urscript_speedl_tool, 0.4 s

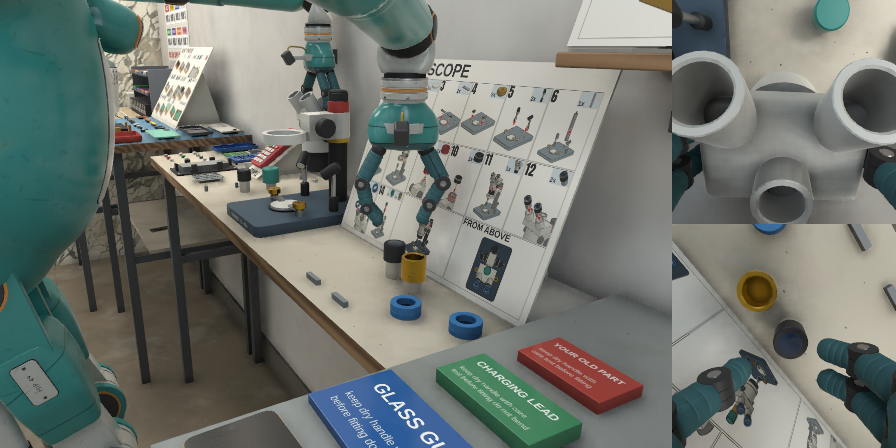R 86 213 697, 0 100 -1, -100 0 9, 44, tips 0 -31 145, 12 30 146, -12 30 147. L -37 137 1182, 0 100 0, -47 0 88, 92, tips 0 54 146, 12 -55 147, -12 -54 147. Base. Camera 305, 0 31 95, 100 0 0

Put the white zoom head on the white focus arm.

speedl(in_tool([0.000, 0.000, 0.000, 0.00, 0.00, 0.00]), a=5) # right
rq_move(166) # right
set_thumb([0.000, 0.000, 0.000]) # right
set_index([0.000, 0.000, 0.000]) # right
set_middle([0.000, 0.000, 0.000]) # right
speedl(in_tool([0.008, -0.009, -0.031, 0.00, 0.00, 0.00]), a=5) # left
rq_move(100) # left
set_thumb([0.000, 0.000, 0.000]) # left
set_index([0.000, 0.000, 0.000]) # left
set_middle([0.000, 0.000, 0.000]) # left
set_base([0.000, 0.000, 0.000])
